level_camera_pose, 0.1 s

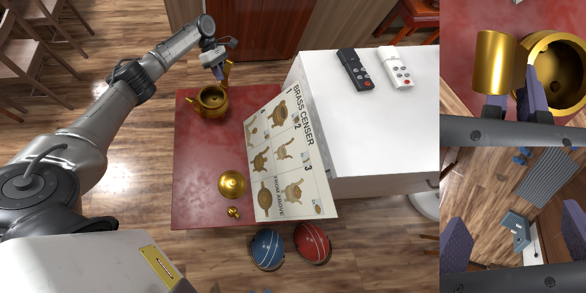R 431 275 -267, 0 100 0, 72 0 -69, 94. L 7 580 543, 40 77 -50, -64 -16 -75, 13. Base. Head 44 68. Camera 742, 0 93 38, 100 0 0
R608569183500600500572500431094 L502645386540577450436484425013 B500500500 E500500

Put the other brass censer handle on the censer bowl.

L502645386540577450436484424033
